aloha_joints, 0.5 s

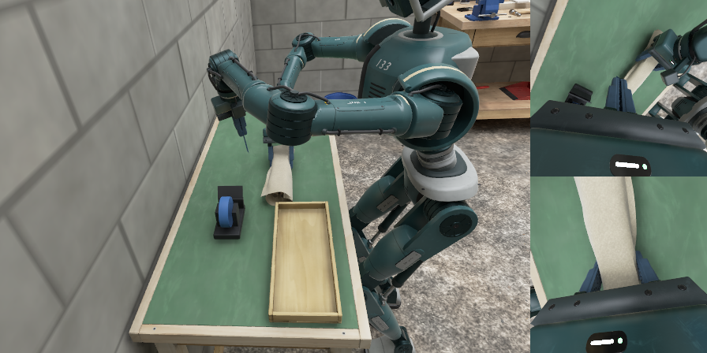R joints 84 39 -105 113 85 -50 -16, 387 -41 821, 0 43 -90, 100 -1 0, 52. L joints 99 23 -90 83 108 -86 -6, 488 38 993, -8 -21 -98, -91 -38 15, 2. Torso joints 348. Base. Camera 319 936 1467, 10 -81 -57, -99 -8 -7
[1.734, 0.403, -1.579, 1.453, 1.884, -1.498, -0.109, 0.01, 1.459, 0.679, -1.826, 1.981, 1.479, -0.874, -0.274, 0.48, 0.348, 0.000, 0.000, 0.000]

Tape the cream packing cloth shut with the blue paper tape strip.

[1.538, 0.289, -1.506, 1.206, 2.017, -1.575, -0.549, 0.04, 1.456, 0.677, -1.828, 1.978, 1.477, -0.872, -0.276, 0.45, 0.349, 0.000, 0.000, 0.000]
